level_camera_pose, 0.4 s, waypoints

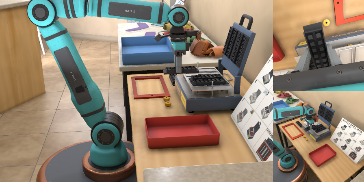R 162 469 1515, 0 100 1, -6 -1 100, 42. Camera 639, -1 35 94, 100 3 0
R540617629500600501494499600042

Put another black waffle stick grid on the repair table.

R521630612500600500494500600001
